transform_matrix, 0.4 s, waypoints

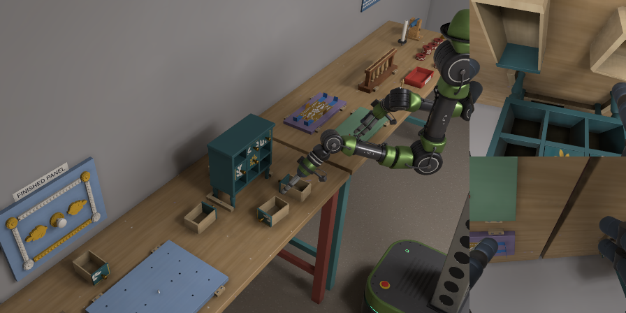R 426 54 159, 54 25 -81, -29 95 10, 95, tips 0 -57 145, 12 55 147, -12 56 147. L 494 474 113, 52 -7 -85, -3 99 -10, 124, tips 0 71 145, 12 -70 147, -12 -70 147. Base. Camera -263 1788 1375, 49 -62 -61, -79 -61 -2
right matrix: -0.793 -0.286 0.538 0.426 -0.177 0.953 0.246 0.054 -0.583 0.100 -0.806 0.159; gripper: 0.095; thumb: 0.000 -0.057 0.145; index: 0.012 0.055 0.147; middle: -0.012 0.056 0.147
left matrix: -0.856 -0.035 0.517 0.494 -0.083 0.994 -0.071 0.474 -0.511 -0.103 -0.853 0.113; gripper: 0.124; thumb: 0.000 0.071 0.145; index: 0.012 -0.070 0.147; middle: -0.012 -0.070 0.147
base: 0.000 0.000 0.000

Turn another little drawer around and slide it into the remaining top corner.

right matrix: -0.791 -0.287 0.540 0.426 -0.177 0.953 0.246 0.053 -0.585 0.099 -0.805 0.159; gripper: 0.096; index: 0.012 0.056 0.147; middle: -0.012 0.057 0.147
left matrix: -0.880 -0.041 0.474 0.477 -0.117 0.984 -0.132 0.435 -0.461 -0.171 -0.871 0.100; thumb: 0.000 0.071 0.146; middle: -0.012 -0.071 0.147
